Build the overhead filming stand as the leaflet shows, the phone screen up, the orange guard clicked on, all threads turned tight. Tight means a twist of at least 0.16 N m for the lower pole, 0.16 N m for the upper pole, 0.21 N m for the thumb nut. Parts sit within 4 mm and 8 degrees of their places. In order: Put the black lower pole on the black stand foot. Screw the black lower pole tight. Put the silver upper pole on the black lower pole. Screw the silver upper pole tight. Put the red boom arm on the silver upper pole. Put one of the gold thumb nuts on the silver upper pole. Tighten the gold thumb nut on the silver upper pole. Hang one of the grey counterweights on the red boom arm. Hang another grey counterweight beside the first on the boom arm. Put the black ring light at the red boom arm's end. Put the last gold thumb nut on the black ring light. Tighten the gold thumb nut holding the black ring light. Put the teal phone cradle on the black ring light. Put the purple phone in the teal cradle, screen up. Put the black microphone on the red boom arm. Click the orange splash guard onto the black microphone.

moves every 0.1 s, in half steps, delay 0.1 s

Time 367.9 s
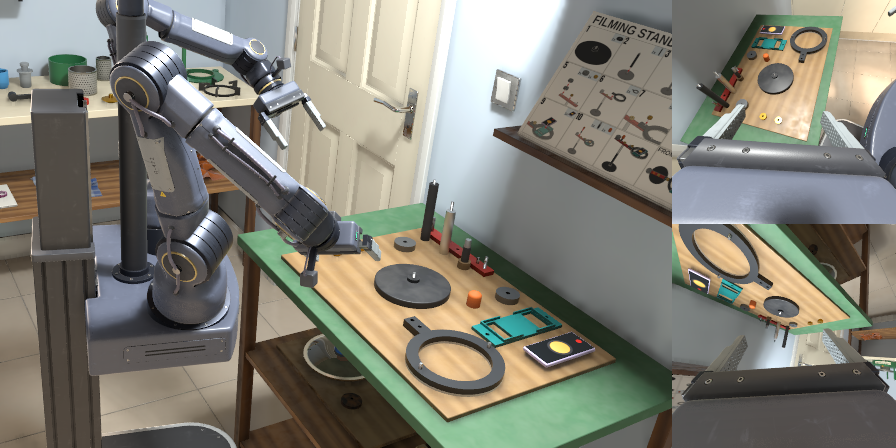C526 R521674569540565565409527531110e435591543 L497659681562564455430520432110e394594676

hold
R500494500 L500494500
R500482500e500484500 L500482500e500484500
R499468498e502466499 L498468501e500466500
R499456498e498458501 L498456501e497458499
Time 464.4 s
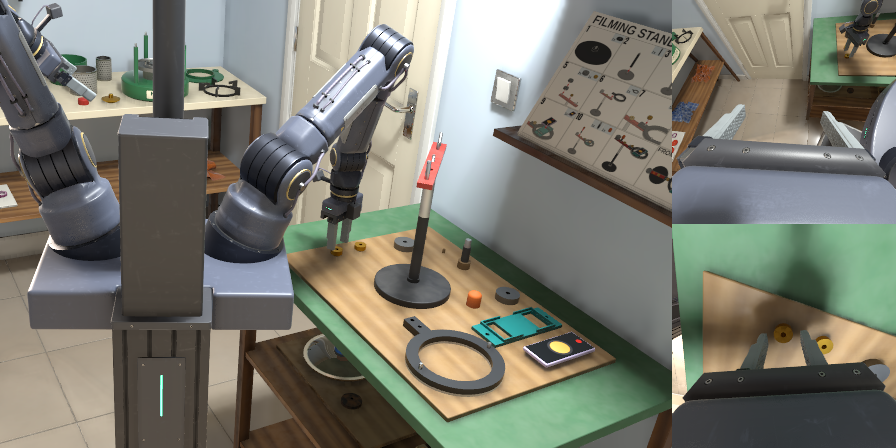C526 R523728678500600500559500581046e534599648 L375634665554564554556520419110e362569563

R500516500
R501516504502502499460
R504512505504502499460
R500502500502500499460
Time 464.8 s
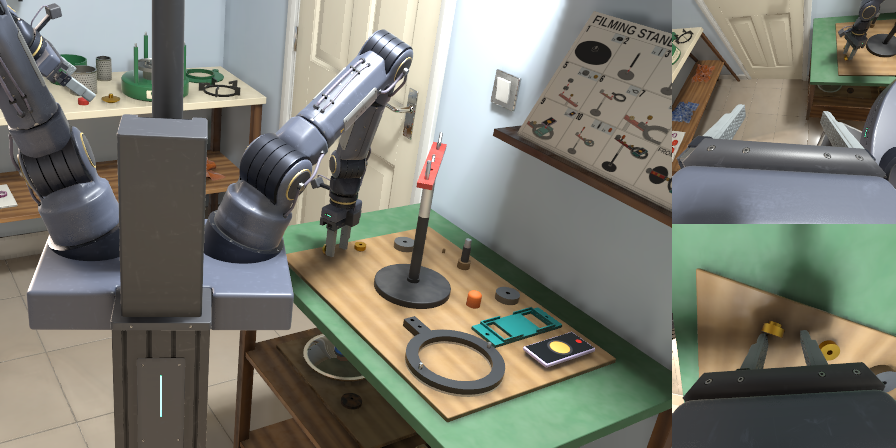C526 R523731678499600500560501580046e534601650 L375635665554564554556520419110e362569563

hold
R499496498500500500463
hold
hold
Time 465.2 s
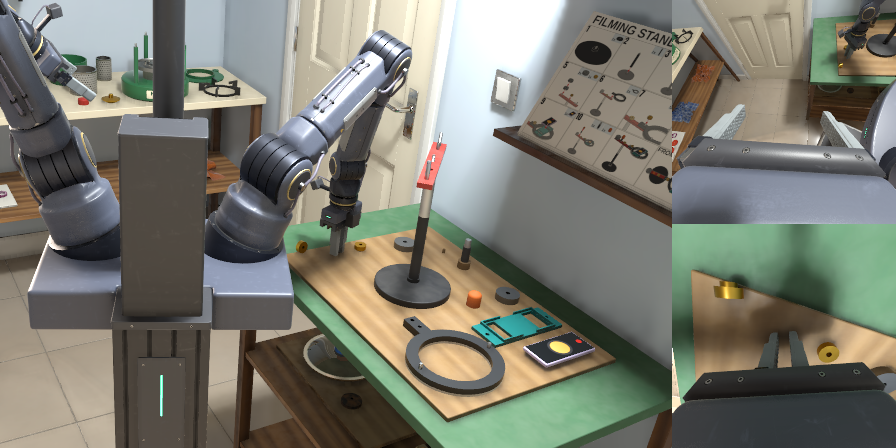C526 R523731678499600500559500580001e534600650 L375634665554564554556520419110e362569563

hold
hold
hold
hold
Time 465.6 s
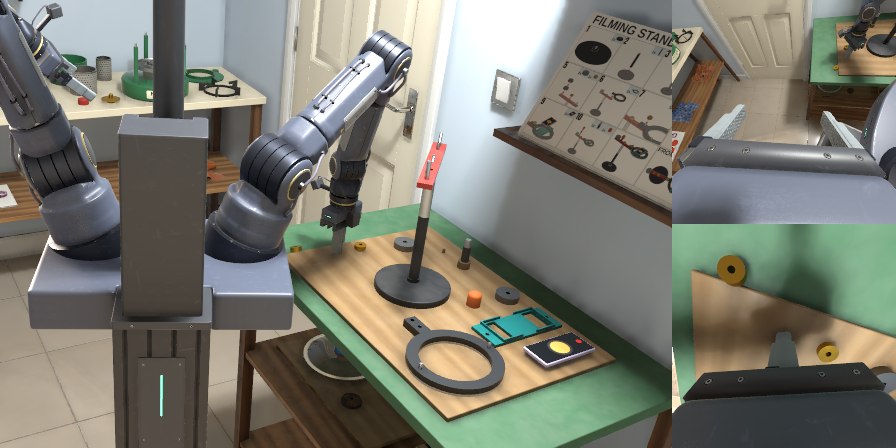C526 R523731678499600500559500580000e534600650 L375634665554564554556520419110e362569563

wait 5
R489476500499508496540
R478452504495516491540
R459442511490524489540
R440446516487530488540
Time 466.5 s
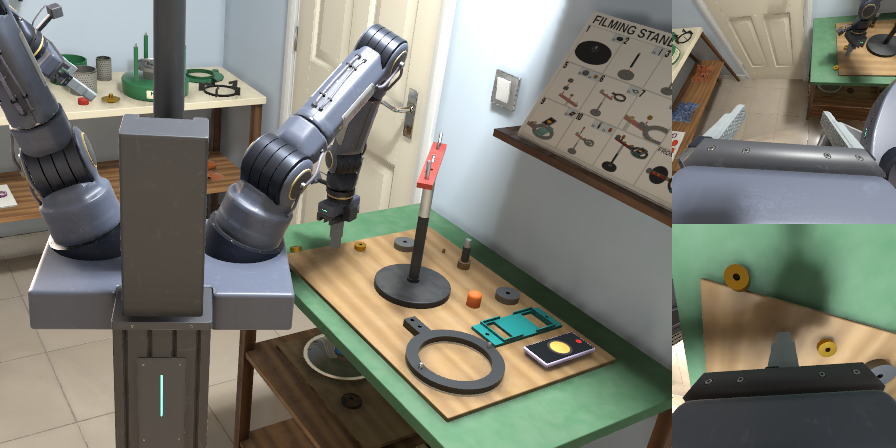C526 R520725679503600497566500575009e528594650 L375634665554564554556520419110e362569563

R423458522486530486531
R417476522484528485500
R424502513480524486500
R436520505480520486500e452542560
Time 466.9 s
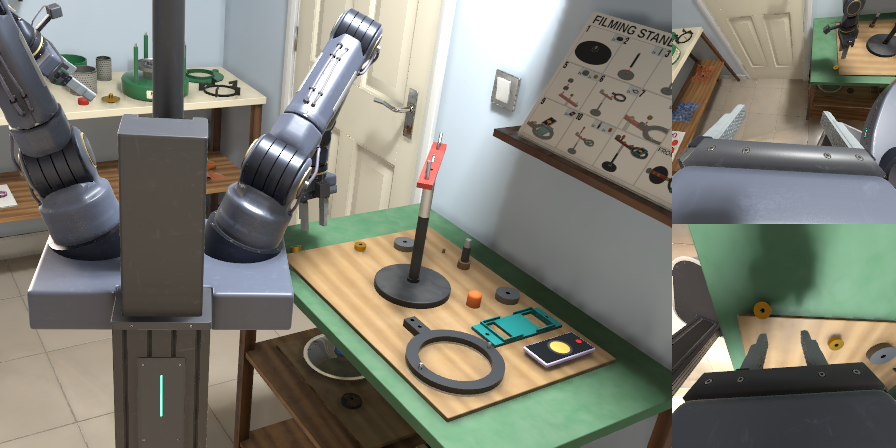C526 R503717684512598484581499559047e513594659 L375634665554564554556520419110e362569563

R458528496483516487500
R480528492486510492500
R493518494492506496500
hold
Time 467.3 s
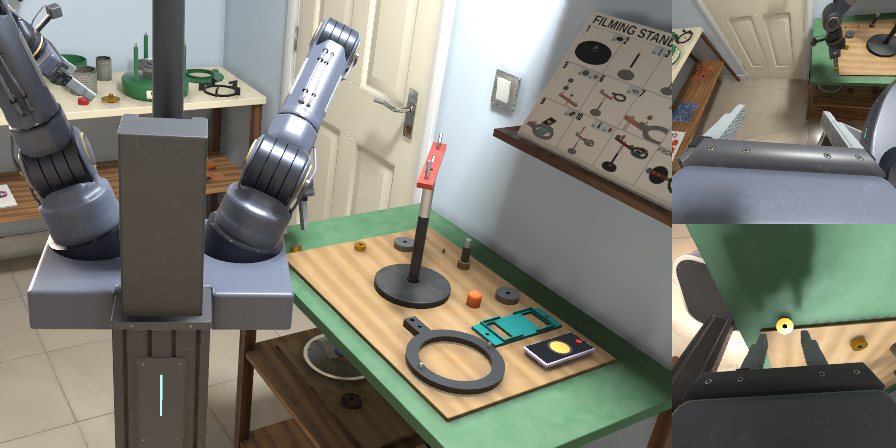C526 R495723683518594471586499550047e508601667 L375634665554564554556520419110e362569562

hold
hold
hold
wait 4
R505516496
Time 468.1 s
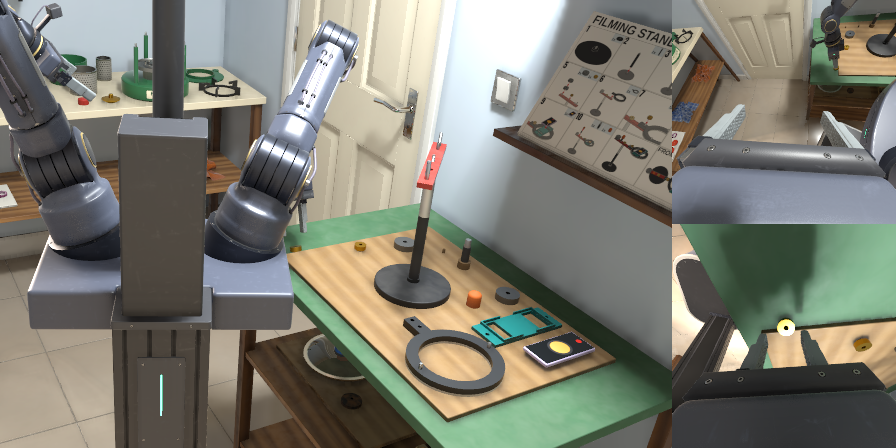C526 R495723683518594470587499550047e508601667 L375634665554564554556520419110e362569562

R511532494
R512538491
R509534490
R505526490
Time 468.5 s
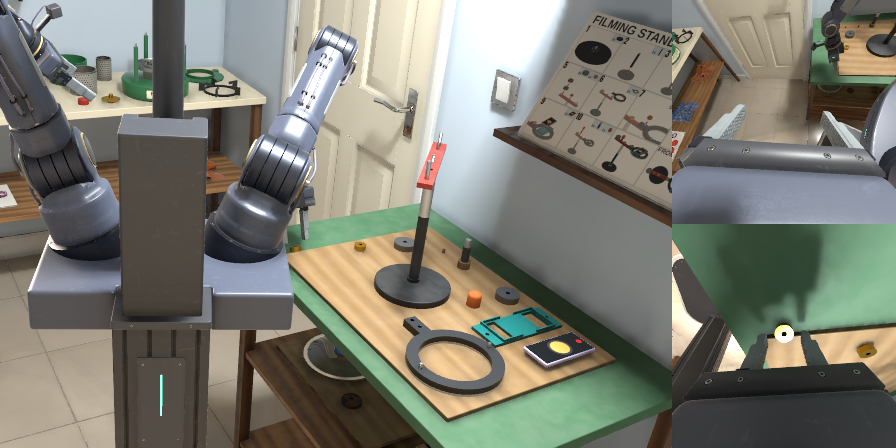C526 R497730682518594470587499550047e508606670 L375634665554564554556520419110e362569563

R502514493
R502506495
hold
hold
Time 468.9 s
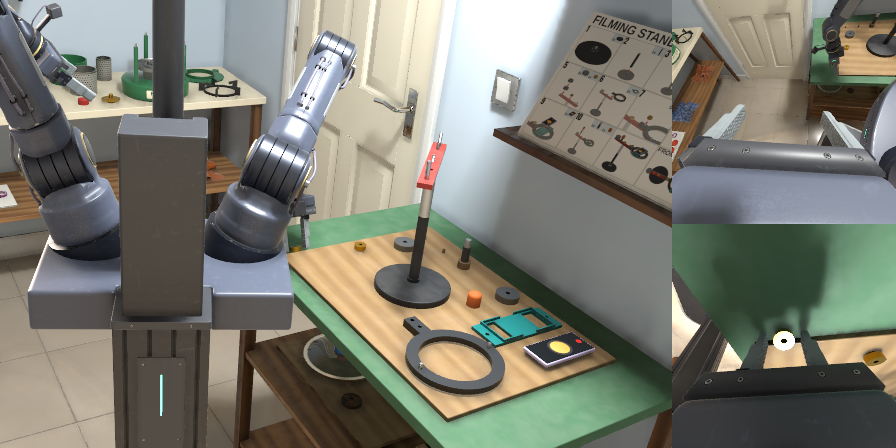C526 R498733681518594470587499550047e508608671 L375634665554564554556520419110e362569562

R499498498500500500460
R499498498500500500460
R499500498500500500460
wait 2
R500498500500500500467
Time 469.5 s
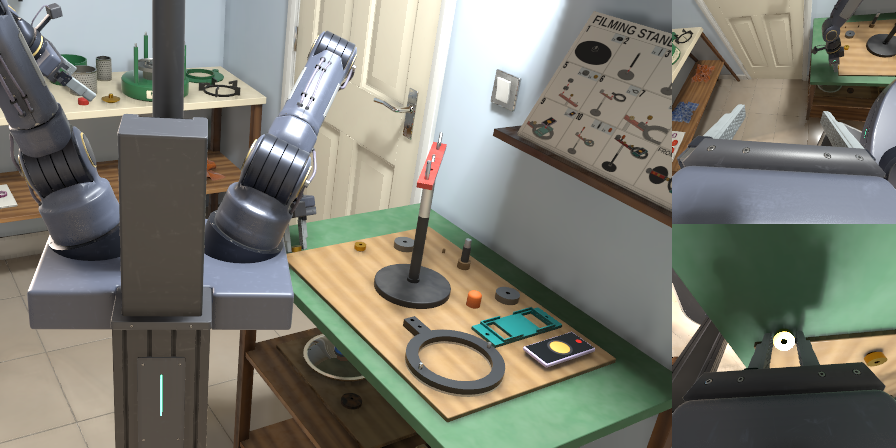C526 R498734681518594470587499550029e508608671 L375634665554564554556520419110e362569562

hold
hold
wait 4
R501478497
R504454499503498501500
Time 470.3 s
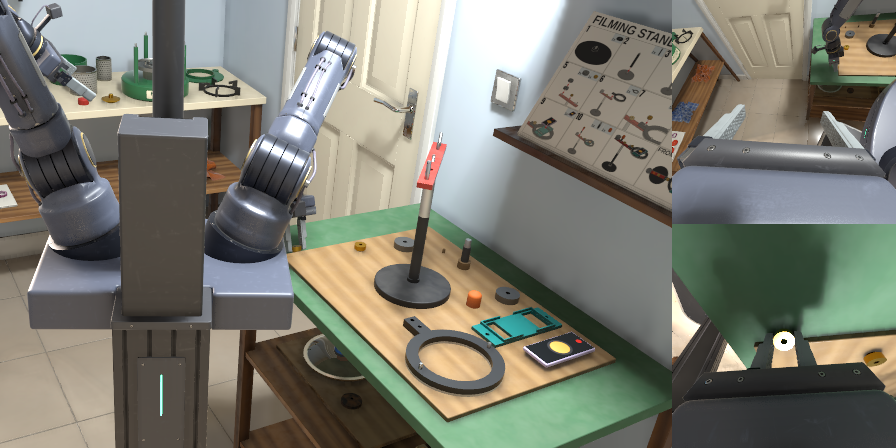C526 R498733681518594470587499550028e508607670 L375634665554564554556520419110e362569562

R515430505508490504500
R528414513515482507500
R542406521518476508500
R551406524518474508500
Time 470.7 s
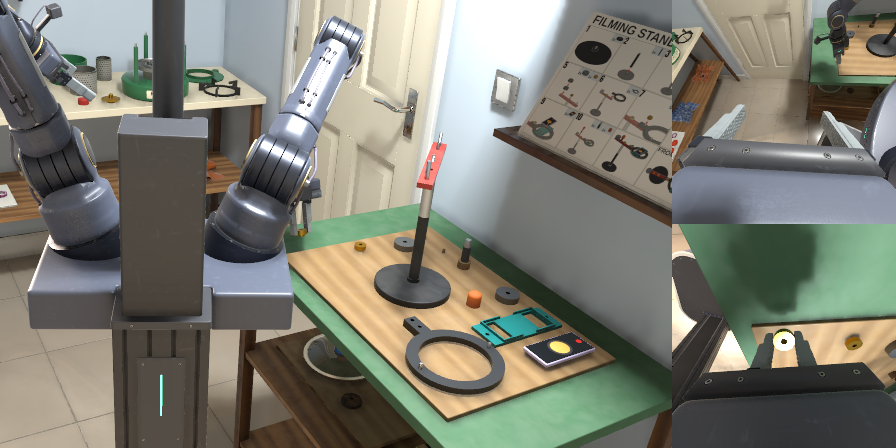C526 R502717683517597480582498558028e514592657 L375634665554564554556520419110e362569562

R554408525517474506500
R555408522517472505500
R556406520516470503500
R557406517513470501500
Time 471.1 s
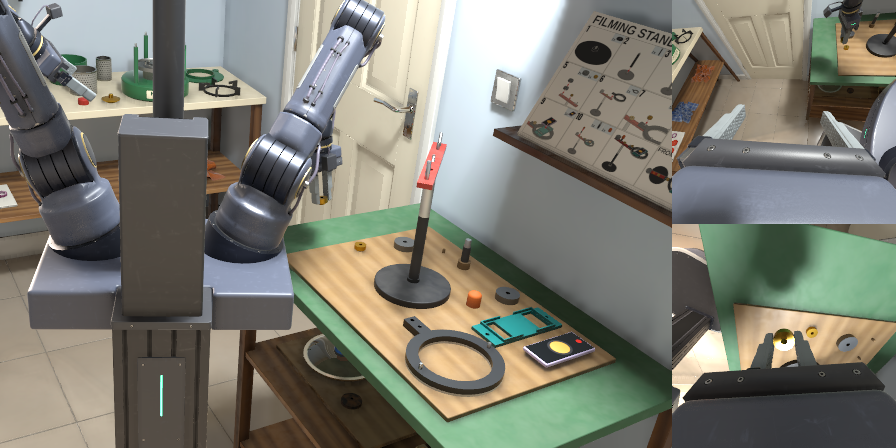C526 R514696689514599496568493573028e520580637 L375634665554564554556520419110e362569563

R556404513509468501500
R555404505506466500500
R553404493506466498500
R553406481504466499500
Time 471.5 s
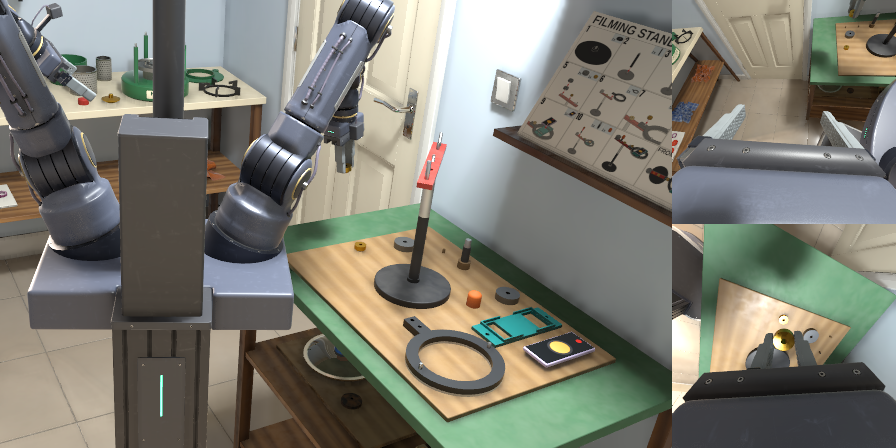C526 R526676691514599506548488587028e519573621 L375634665554564554556520419110e362569563

R553410465499464498500
R552420451497464499500
R553430436496464500500
R555438424494462500500
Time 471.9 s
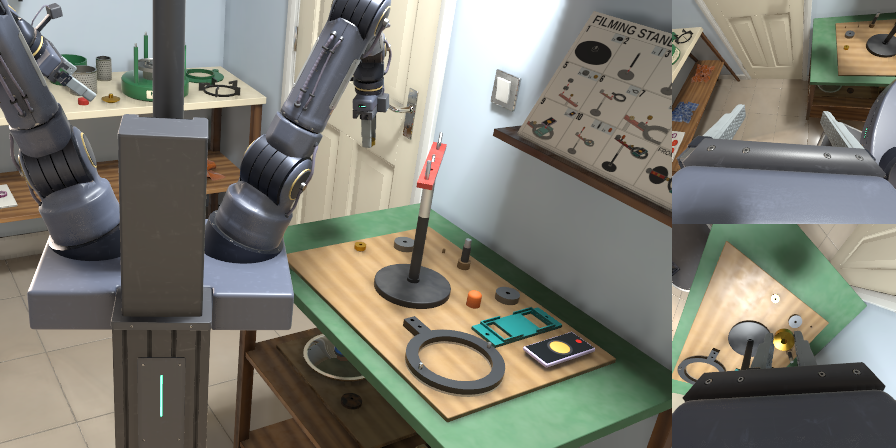C526 R538657683512599509523488597028e514568605 L375634665554564554556520419110e362569563

R553450419492462503500
R553456412492462503500
R552464409491464503500
R552468409489464506500
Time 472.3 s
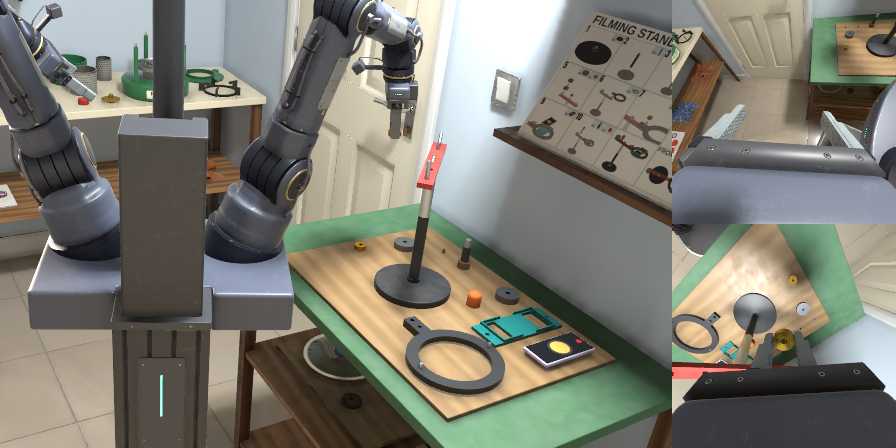C526 R550646665508599507495493600028e507565595 L375634665554564554556520419110e362569563

R550476409490464508500
R544488418492468507500
R532502437494476507500
R522510460495484504500
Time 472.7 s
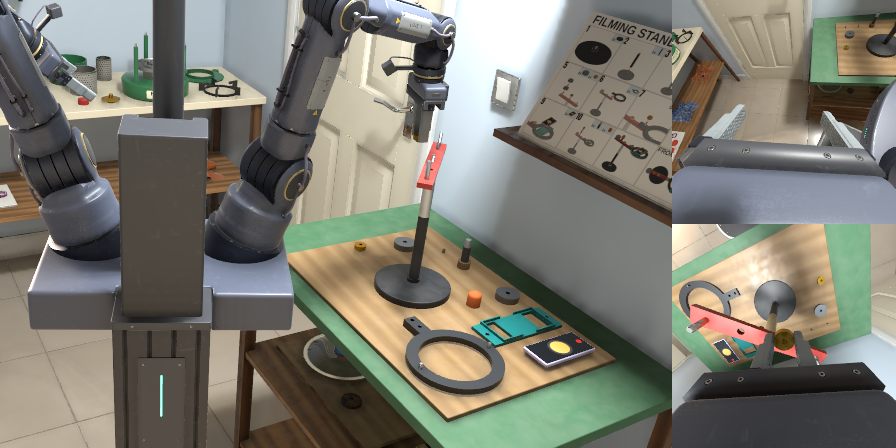C526 R561642646501600502471498596028e504565594 L375634665554564554556520419110e362569563

R509510479496490501500
R502504493498496501500
hold
hold
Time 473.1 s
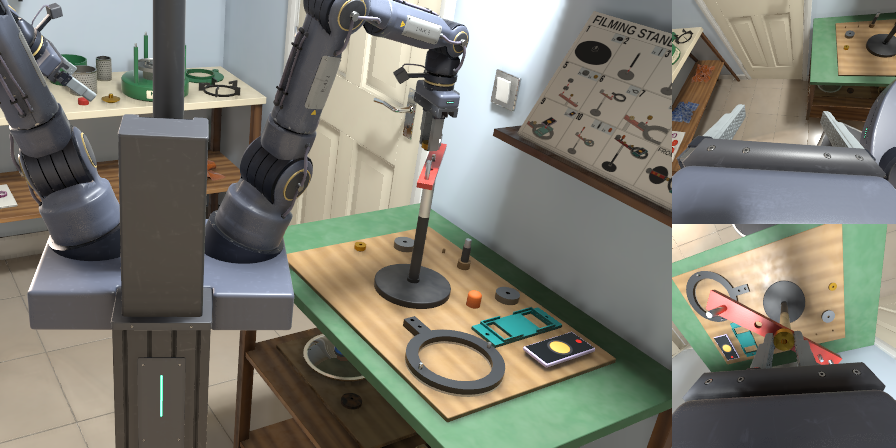C526 R563644643499600500466500594028e505565594 L375634665554564554556520419110e362569563

hold
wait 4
R509502501
R517504505
R519506506
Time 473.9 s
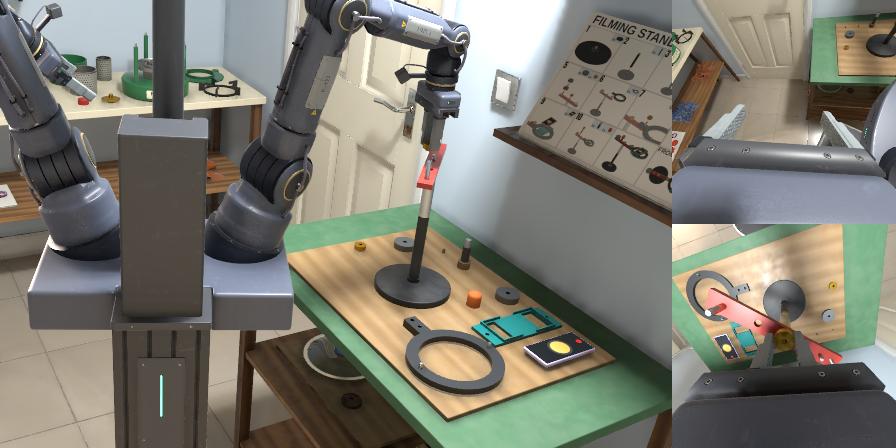C526 R565645643499600500466500594028e506565596 L375634665554564554556520419110e362569563

R517506506499502498500
R510506505
R503506501
R499506498
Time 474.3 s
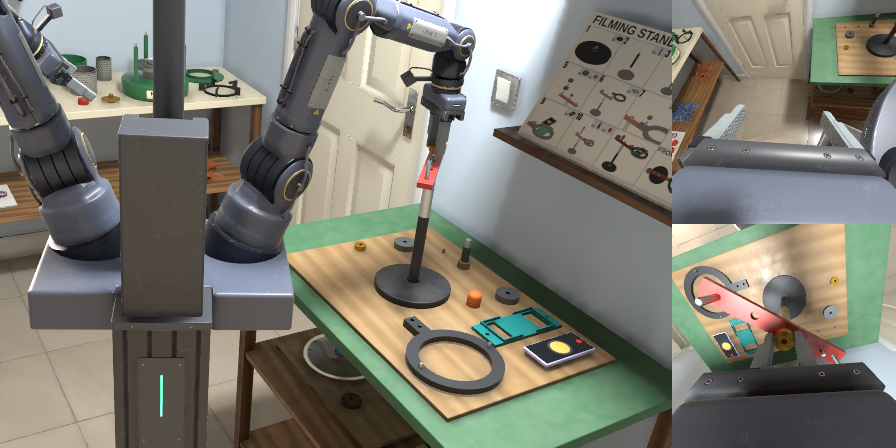C526 R567646644500600500467500594028e508566598 L375634665554564554556520419110e362569563

R499506498
R499506498
R497508499
R497508499
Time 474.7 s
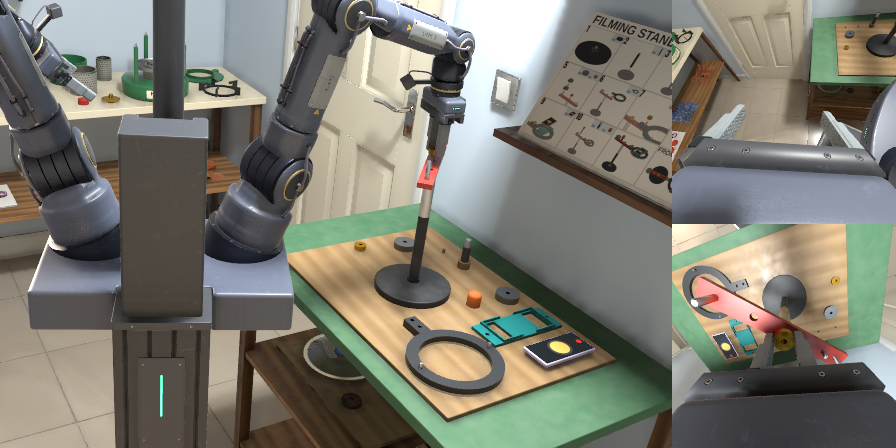C526 R567648644500600500466500594028e508566598 L375634665554564554556520419110e362569563

R500508500
R500506500
R499504498
R499502498
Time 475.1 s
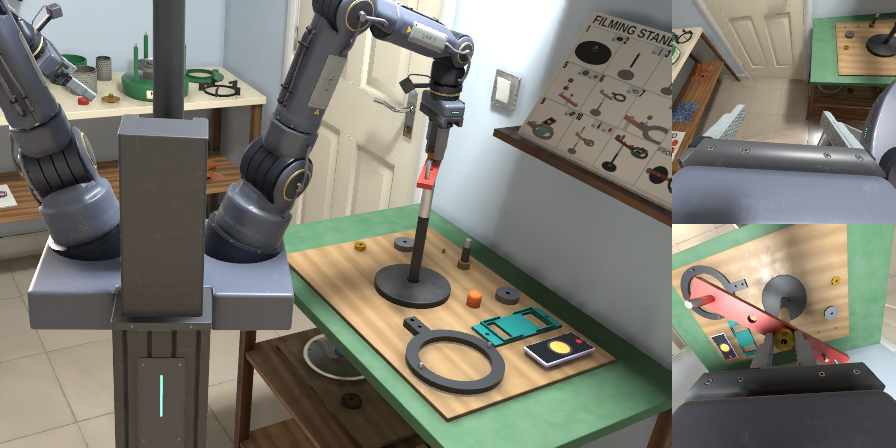C526 R567650644500600500466500594029e509566599 L375634665554564554556520419110e362569563

hold
hold
R499500498500542500500
R499500498500586500500
R499500498500602500500
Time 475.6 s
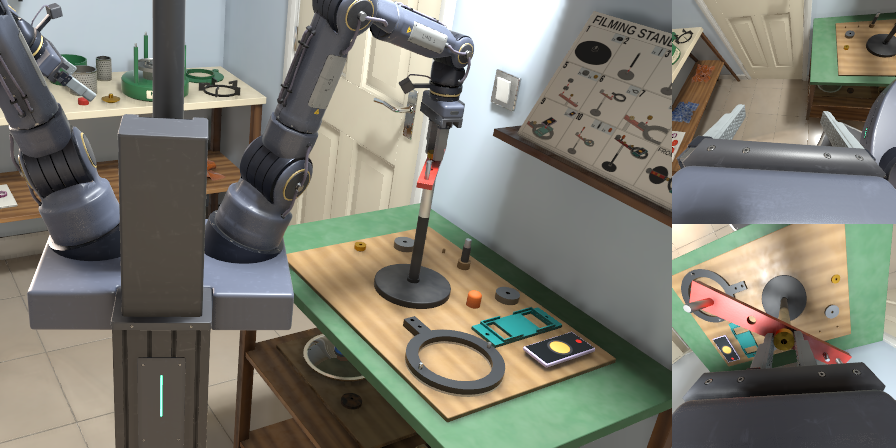C526 R567650644500600500497500600028e509566599 L375634665554564554556520419110e362569563

R499500498500602500500
R499500498500602500500
R499500498500602500500
R499500498500600500500
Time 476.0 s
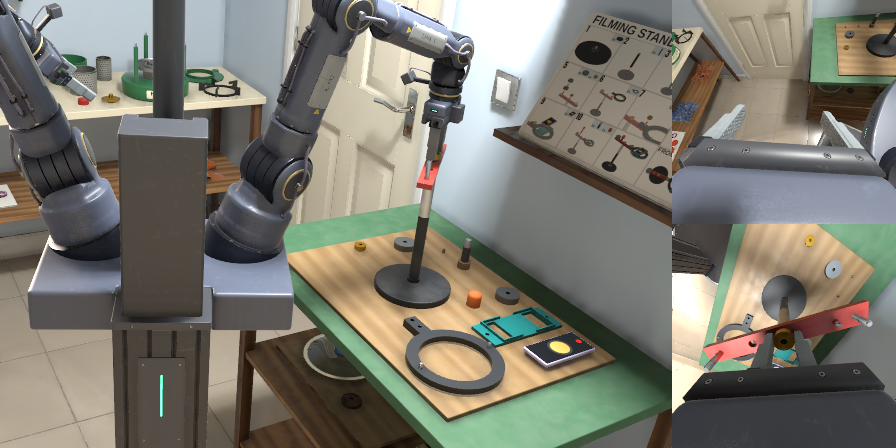C526 R567650644500600500561500579028e508566599 L375634665554564554556520419110e362569563

R499500498500602500500
R500500500500604500500
R500498500498604501500
R499498498500602500500
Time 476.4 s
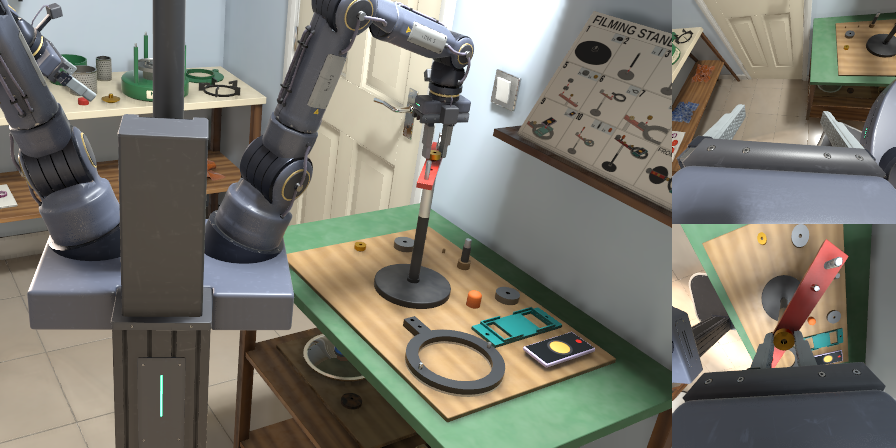C526 R567650644500600500599500515028e509566599 L375634665554564554556520419110e362569563

R499498498500602500500
R499498498500602500500
R499498498500602500500
R499498498500602500500
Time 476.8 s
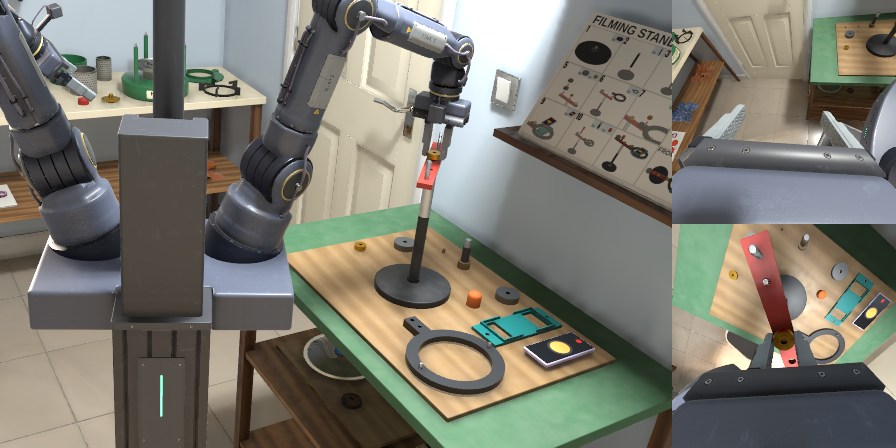C526 R567650644500600500581500441028e508566599 L375634665554564554556520419110e362569563

R499498498500604500500
R499498498500604500500
R499498498500600500500
R499498498500602500500
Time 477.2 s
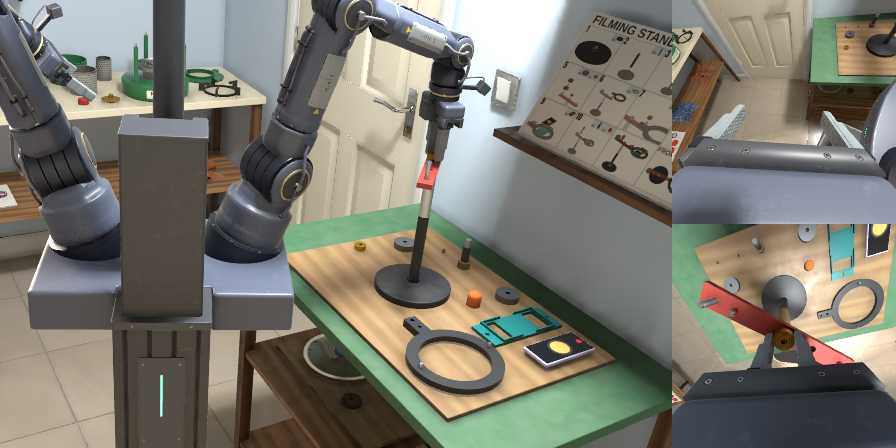C526 R567650644500600500517500401028e508566599 L375634665554564554556520419110e362569563

R499498498500604500500
R499498498500602500500
R499498498500604500500
R499498498500604500500
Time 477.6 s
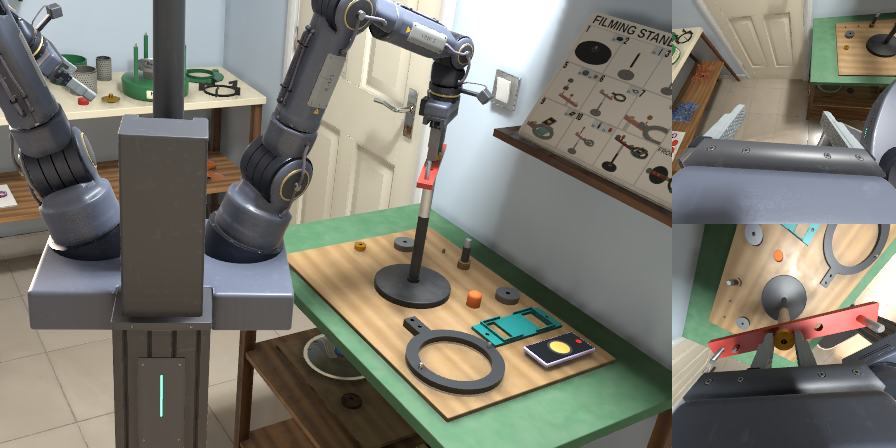C526 R567650644500600500443500418028e508566599 L375634665554564554556520419110e362569563

R499498498500604500500
R499498498500604500500
R499498498500604500500
R499498498500600500500
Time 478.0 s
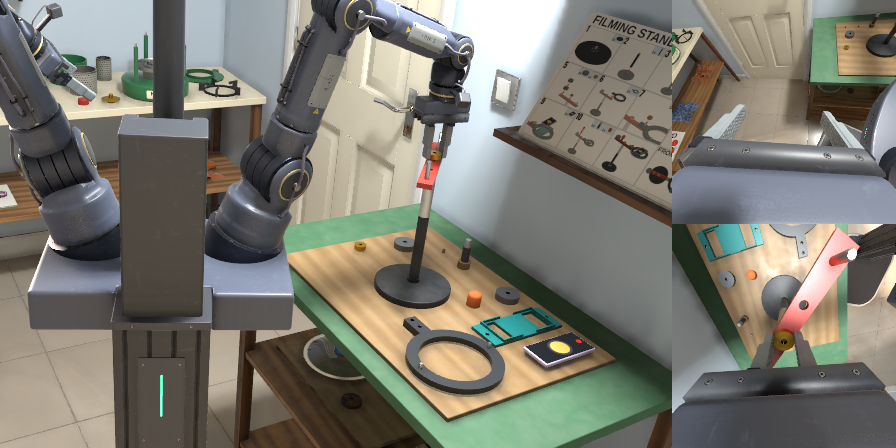C526 R567650644500600500402500482028e508566600 L375634665554564554556520419110e362569563

R499498498500602500500
R499498498500604500500
R499498498500596500510e496498508
R499498498500560500500
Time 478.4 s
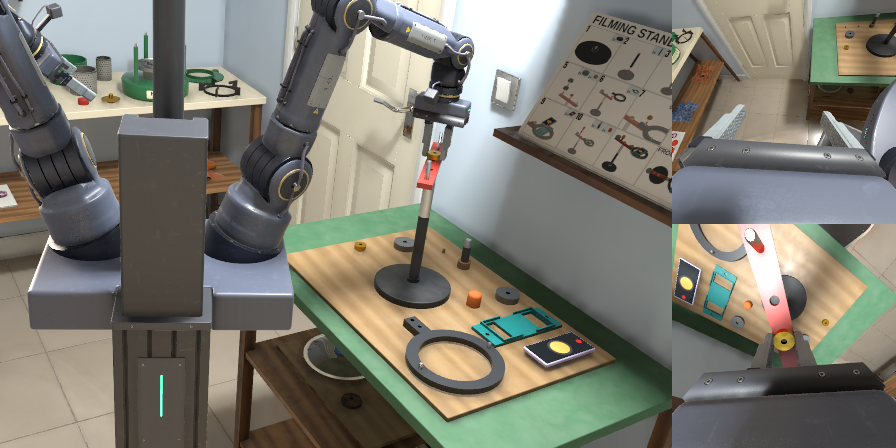C526 R567650644500600500417500556028e508565600 L375634665554564554556520419110e362569563

hold
hold
hold
hold
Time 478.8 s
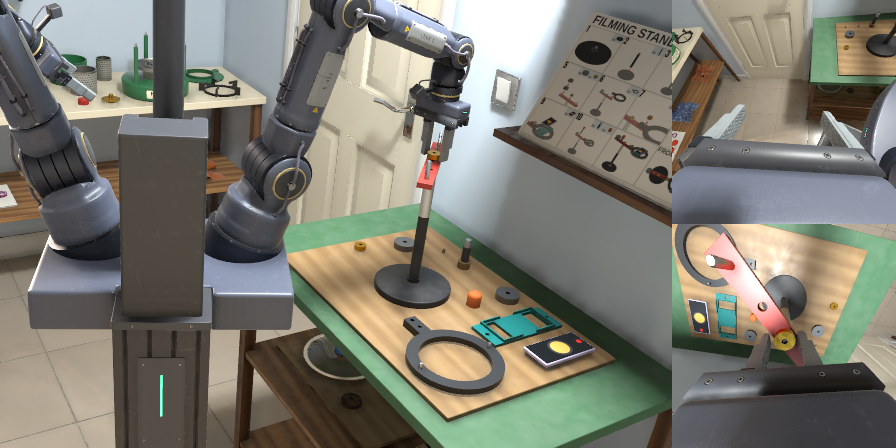C526 R567650644500600500428500569038e508565601 L375634665554564554556520419110e362569563

hold
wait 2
R500498500500456500500
R500498500500414500500
R500500500500398500500
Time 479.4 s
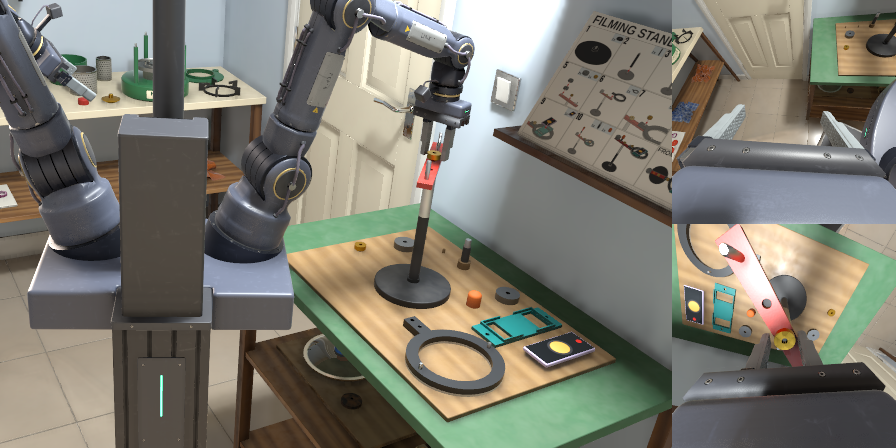C526 R567650644500600500410500543038e508565600 L375634665554564554556520419110e362569563

R499500498500396500500
R499498498500398500500
R499498498500396500500
R499500498500394500500
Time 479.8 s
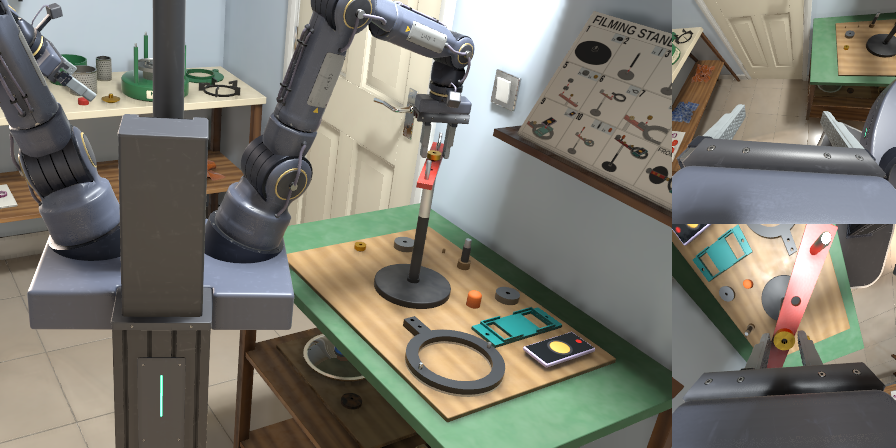C526 R567650644500600500406500467038e508565600 L375634665554564554556520419110e362569563

R500500500500396500500
R499498498500398500500
R497498499500396500500
R499500498500398500500
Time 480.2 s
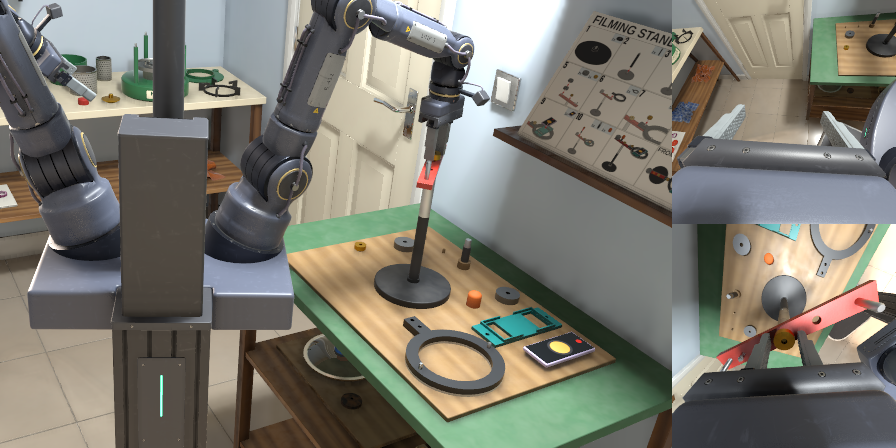C526 R567650644500600500456500410038e508565600 L375634665554564554556520419110e362569563

R500500500500394500500
R500498500500396500500
R499498498500398500500
R499498498500398500500
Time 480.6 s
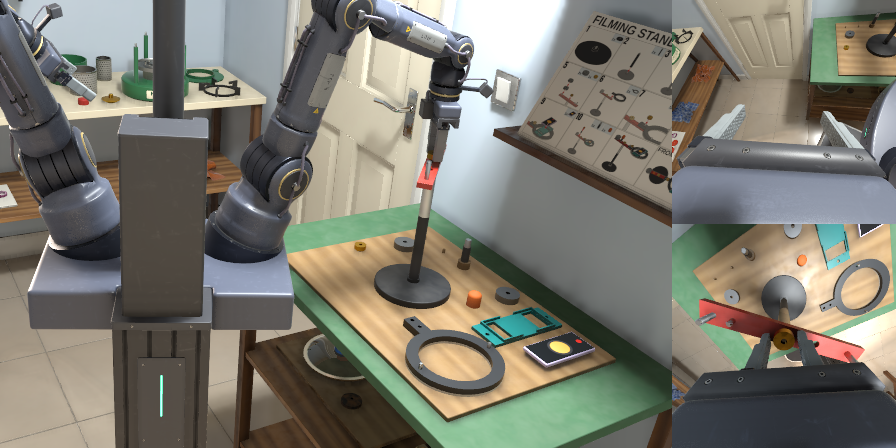C526 R567650644500600500533500406038e508565600 L375634665554564554556520419110e362569563

R499500498500396500500
R499500498500398500500
R498500501500398500500
R499498498500396500500
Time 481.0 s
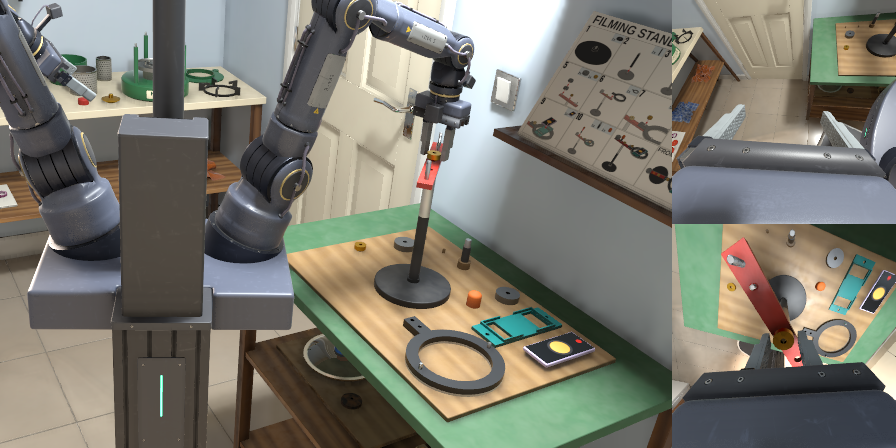C526 R567650644500600500590500457038e508566599 L375634665554564554556520419110e362569563

R499498498500396500500
R500498500500398500500
R500500500500396500500
R499500498500394500500
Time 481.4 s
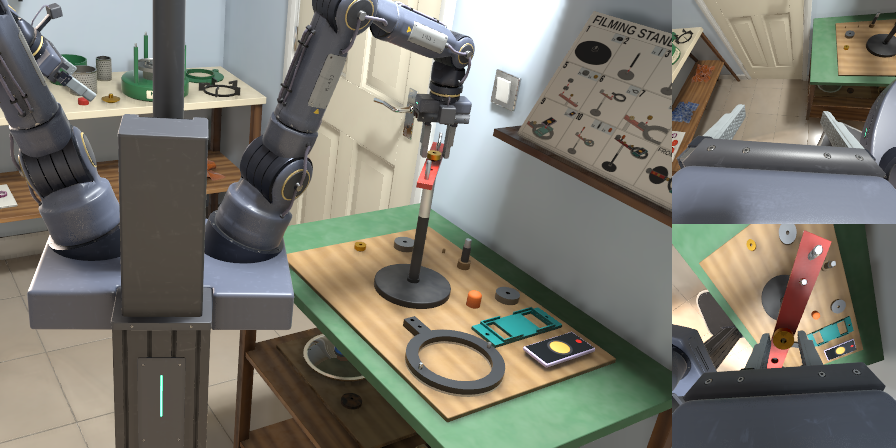C526 R567650644500600500594500533038e509566599 L375634665554564554556520419110e362569563

R499500498500404500500
R499498498500440500500
hold
hold
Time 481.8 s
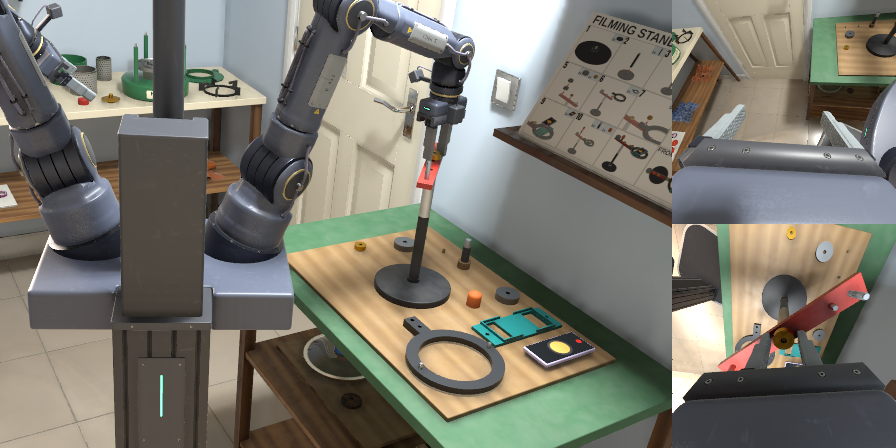C526 R567650644500600500569500572038e509566599 L375634665554564554556520419110e362569563

R498500501500500500461
hold
R499498498
R499498498
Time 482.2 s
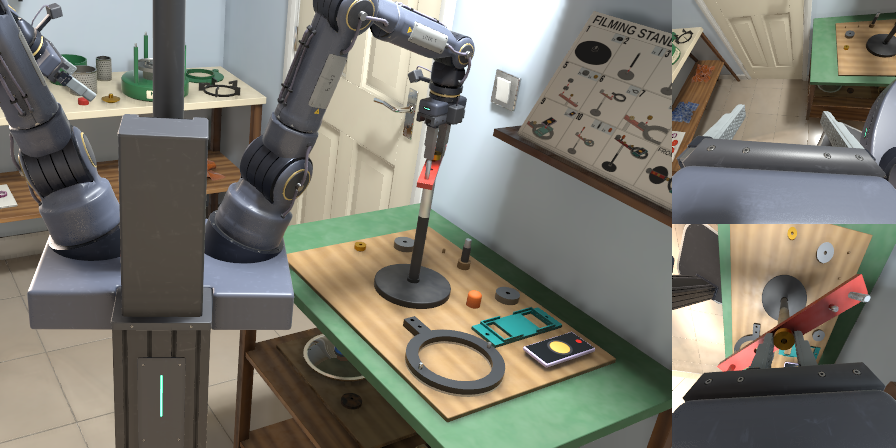C526 R567650644500600500569500572029e509566599 L375634665554564554556520419110e362569563

hold
hold
R499498498500544500500
R499498498500588500500
R499498498500602500500
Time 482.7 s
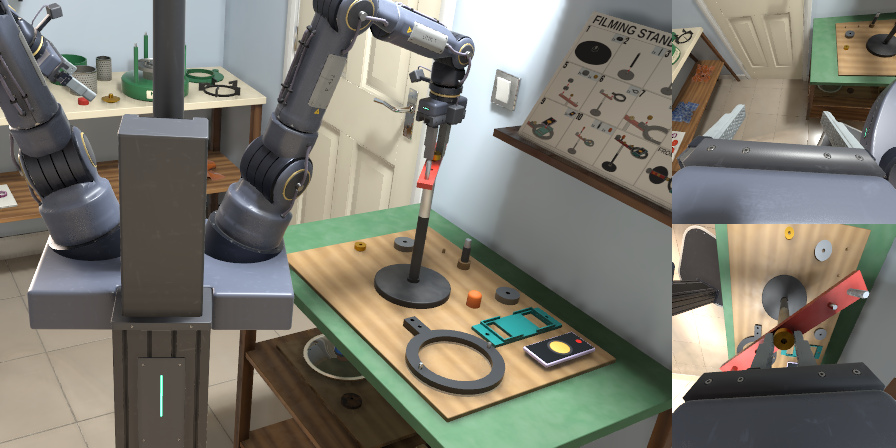C526 R567650644500600500584500555028e509566599 L375634665554564554556520419110e362569563

R499498498500602500500
R499498498500602500500
R500498500500602500500
R500498500500604500500
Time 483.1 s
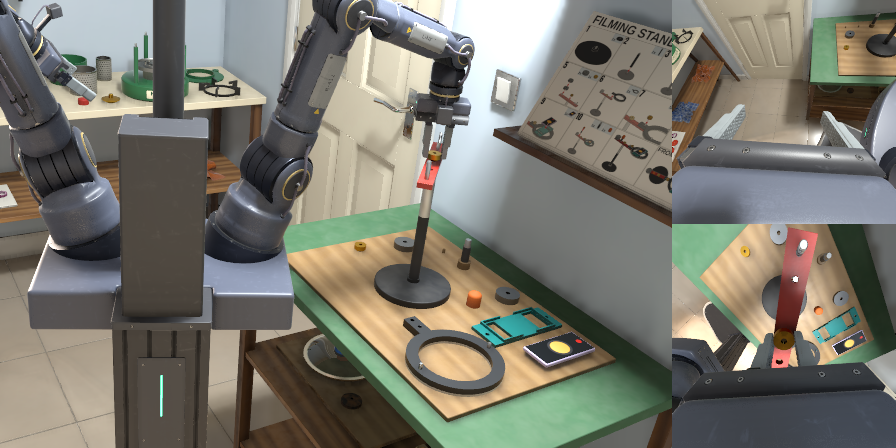C526 R567650644500600500598500479028e509566599 L375634665554564554556520419110e362569563

R499498498500602500500
R499498498500602500500
R499498498500602500500
R499498498500604500500
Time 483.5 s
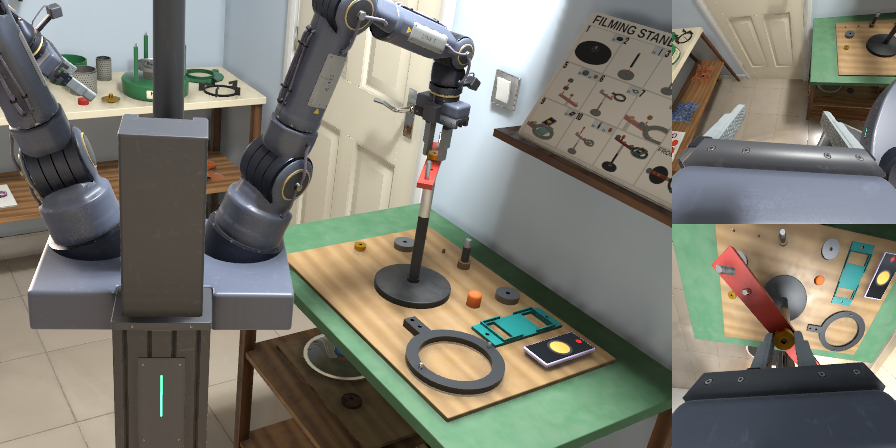C526 R567650644500600500555500416028e509566599 L375634665554564554556520419110e362569563

R499498498500602500500
R499498498500604500500
R499498498500604500500
R499498498500602500500
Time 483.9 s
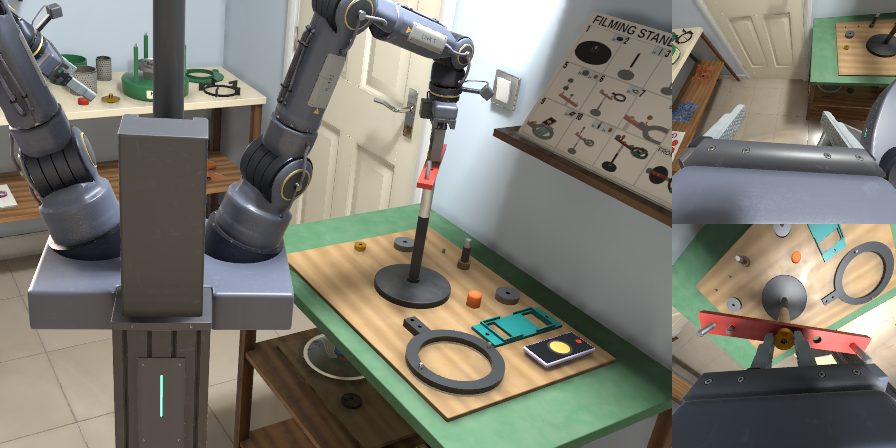C526 R567650644500600500480500402028e508566599 L375634665554564554556520419110e362569563

R499498498500604500500
R499498498500602500500
R499498498500604500500
R499498498500604500500
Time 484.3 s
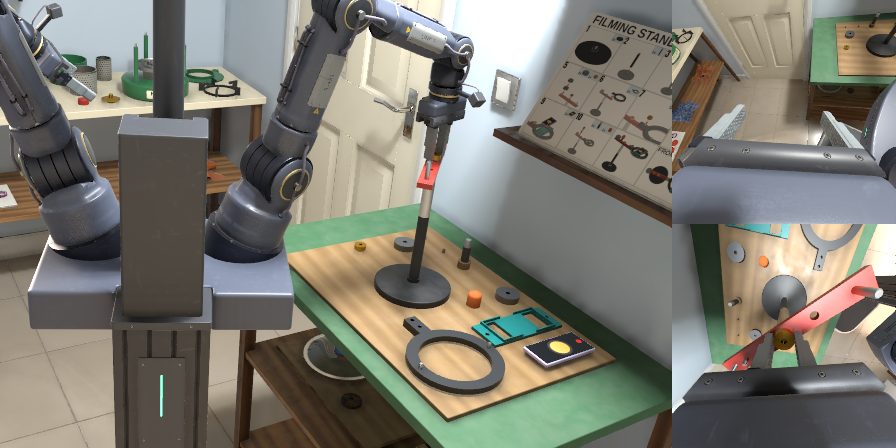C526 R567650644500600500416500445028e508566599 L375634665554564554556520419110e362569563

R499498498500602500500
R500498500500606500500e497498510
R500498500500602500500
R499498498500602500500
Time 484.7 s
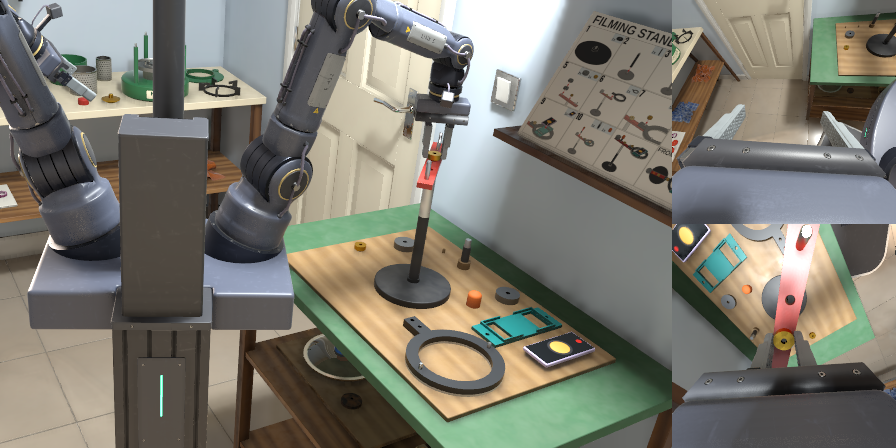C526 R567650644500600500402500520028e508565601 L375634665554564554556520419110e362568563

R499498498500596500510
R499498498500562500500
hold
hold
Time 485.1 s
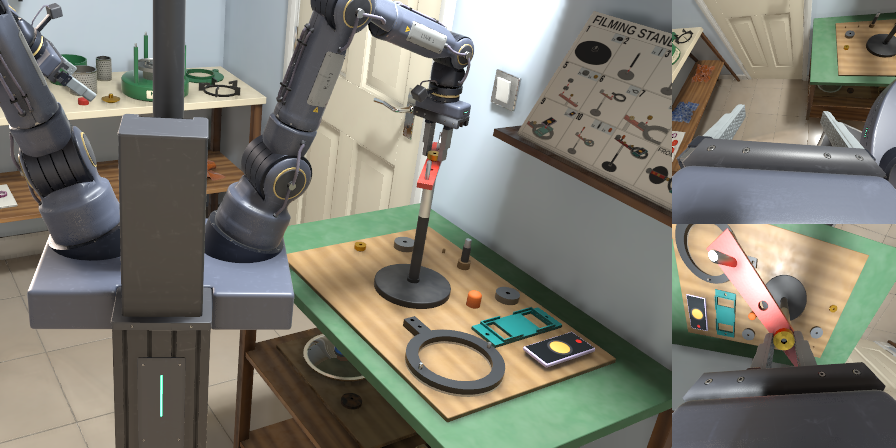C526 R567650644500600500428500569033e508565601 L375634665554564554556520419110e362568563

hold
hold
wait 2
R499500498500456500500
R499500498500414500500
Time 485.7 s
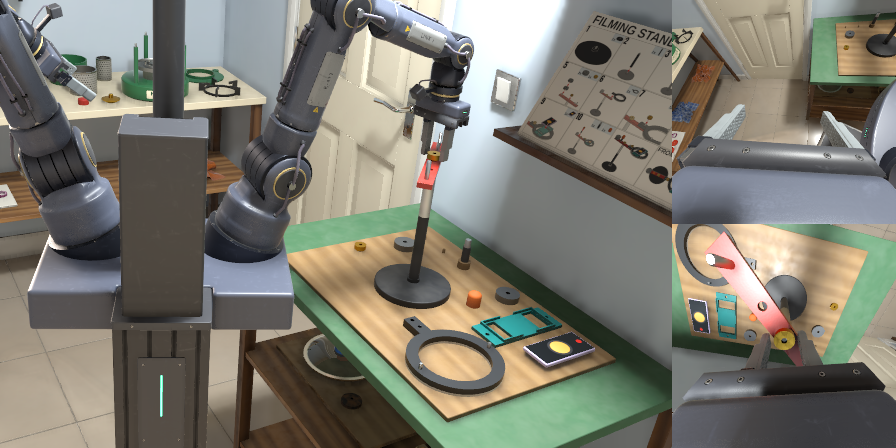C526 R567650644500600500424500565038e508565601 L375634665554564554556520419110e362568563

R500500500500400500500
R499498498500396500500
R499498498500396500500
R499500498500398500500
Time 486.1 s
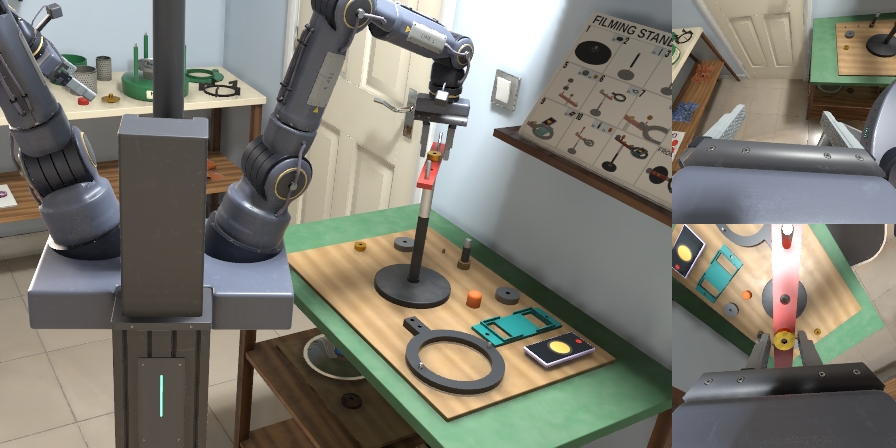C526 R567650644500600500400500494038e508565600 L375634665554564554556520419110e362568563

R500500500500398500500
R500498500501396502500
R499498498500398500500
R499500498500396500500
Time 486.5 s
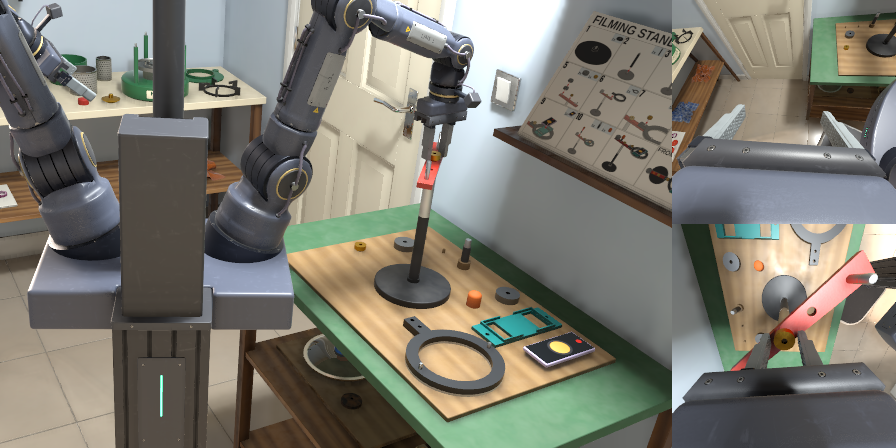C526 R567650644500600500433500426038e508565600 L375634665554564554556520419110e362568563

R499500498500398500500
R499498498500396500500
R499498498500398500500
R499498498500398500500
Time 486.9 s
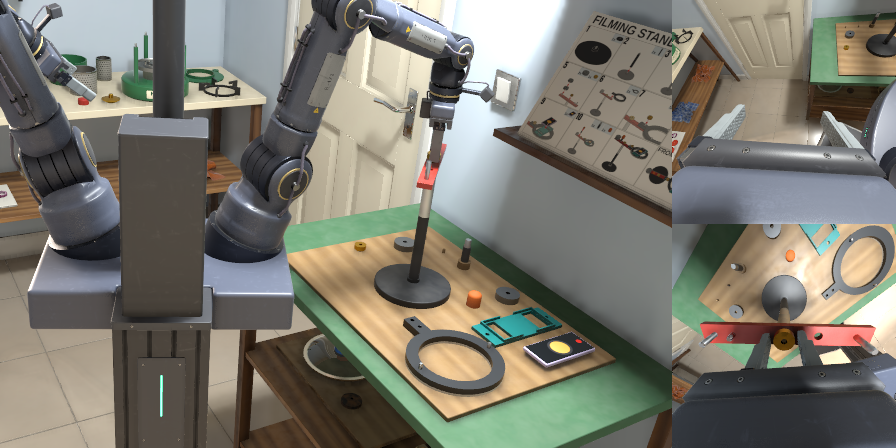C526 R567650644500600500506500400038e508565600 L375634665554564554556520419110e362568563

R498500501500398500500
R500500500500396500500
R499500498500396500500
R499498498500396500500
